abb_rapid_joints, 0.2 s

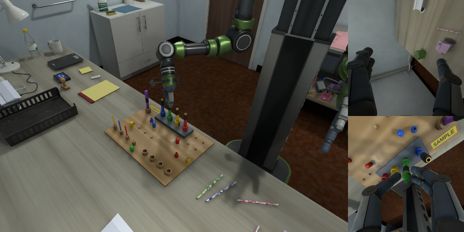R joints 39 -6 98 39 -91 93, 392 -385 145, -1 -1 -100, -64 -76 1, 19, tips 0 -19 145, 12 18 146, -12 18 147. L joints 0 -3 132 0 -110 0, 546 222 406, 86 0 -51, -51 0 -86, 126, tips 0 75 145, 12 -74 147, -12 -74 147. Torso joints 777. Base. Camera 1047 142 775, -60 -46 -65, -60 80 -1
T_ROB_R: MoveAbsJ [38.9,-5.6,98.1,39.2,-91.3,92.8], vmax, fine, tool0;
T_ROB_R: g_MoveTo 19.4;
T_ROB_R: Set_thumb [0.0,-18.7,145.5];
T_ROB_R: Set_index [11.5,17.6,146.5];
T_ROB_R: Set_middle [-11.5,18.1,147.1];
T_ROB_L: MoveAbsJ [0.3,-2.7,132.2,0.1,-110.2,-0.2], vmax, fine, tool0;
T_ROB_L: g_MoveTo 126.1;
T_ROB_L: Set_thumb [0.0,75.2,145.4];
T_ROB_L: Set_index [11.5,-74.1,146.5];
T_ROB_L: Set_middle [-11.5,-74.1,146.5];
Set_torso [777.3];
Set_base [0.0,0.0,0.0];

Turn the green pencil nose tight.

T_ROB_R: MoveAbsJ [37.6,0.4,91.9,36.2,-110.8,67.8], vmax, fine, tool0;
T_ROB_R: g_MoveTo 13.2;
T_ROB_R: Set_thumb [0.0,-13.7,145.4];
T_ROB_R: Set_index [11.5,12.6,146.5];
T_ROB_R: Set_middle [-11.5,12.1,146.1];
T_ROB_L: MoveAbsJ [0.3,-2.8,132.2,0.1,-110.2,-0.2], vmax, fine, tool0;
Set_base [0.2,0.0,0.0];
